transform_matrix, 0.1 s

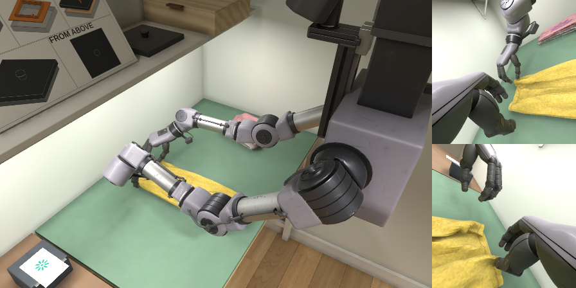R 732 -28 51, 19 20 -96, 67 69 27, 22, tips 15 28 124, 22 65 125, 5 65 125, -12 66 121, -32 67 109. L 681 122 94, 13 -20 -97, -55 80 -24, 44, tips 15 -17 124, 23 -77 126, 5 -76 125, -13 -77 121, -34 -78 109. Base. Camera -15 745 938, 41 -68 -61, -85 -52 1
right matrix: -0.717 0.670 0.192 0.732 0.697 0.690 0.195 -0.028 -0.002 0.274 -0.962 0.051; gripper: 0.022; thumb: 0.015 0.028 0.124; index: 0.022 0.065 0.125; middle: 0.005 0.065 0.125; ring: -0.012 0.066 0.121; little: -0.032 0.067 0.109
left matrix: -0.822 -0.554 0.132 0.681 -0.569 0.798 -0.197 0.122 0.004 -0.238 -0.971 0.094; gripper: 0.044; thumb: 0.015 -0.017 0.124; index: 0.023 -0.077 0.126; middle: 0.005 -0.076 0.125; ring: -0.013 -0.077 0.121; little: -0.034 -0.078 0.109
base: 0.000 0.000 0.000

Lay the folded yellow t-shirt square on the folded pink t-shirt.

right matrix: -0.717 0.670 0.192 0.732 0.697 0.690 0.195 -0.029 -0.002 0.273 -0.962 0.059; gripper: 0.028; thumb: 0.015 0.024 0.124; index: 0.022 0.069 0.125; middle: 0.005 0.069 0.125; ring: -0.012 0.069 0.122; little: -0.033 0.070 0.109
left matrix: -0.822 -0.554 0.133 0.681 -0.569 0.798 -0.197 0.122 0.003 -0.238 -0.971 0.094; index: 0.023 -0.077 0.125; middle: 0.005 -0.077 0.125; ring: -0.014 -0.077 0.121; little: -0.035 -0.078 0.109
